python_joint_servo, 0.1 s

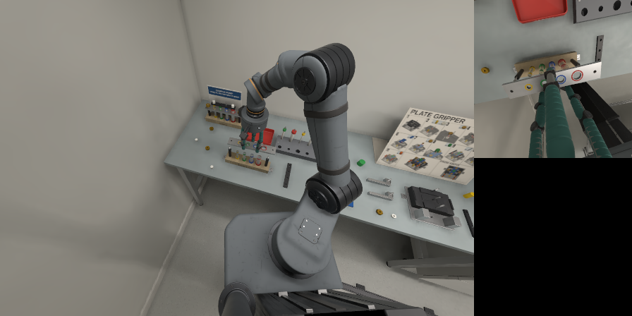R joints 38 -68 28 109 -13 51 4, 485 78 178, -1 0 -100, 21 -98 0, 57. Torso joints 854. Camera 10 166 824, 54 -3 -84, -5 -100 0
arm.servo_j([0.669, -1.192, 0.489, 1.898, -0.229, 0.888, 0.078])
arm.gripper.move(0.057)
torso.move(0.854)

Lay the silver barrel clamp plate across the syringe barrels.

arm.servo_j([0.654, -1.191, 0.500, 1.887, -0.215, 0.881, 0.119])
arm.gripper.move(0.048)
